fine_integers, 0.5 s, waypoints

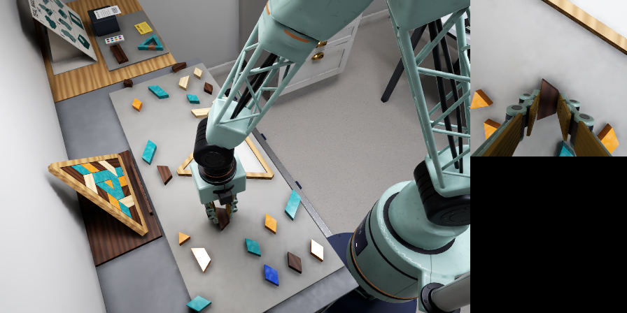R 578 144 52, 0 0 -100, -79 -62 0, 32. Base. Camera 401 526 926, 19 -55 -81, -95 -31 -1
57805,14409,5220,-28218,13749,-28,3214,0,0,0

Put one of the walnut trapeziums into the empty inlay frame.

62586,9577,9432,-30321,8277,7,2293,-3,-2,-4
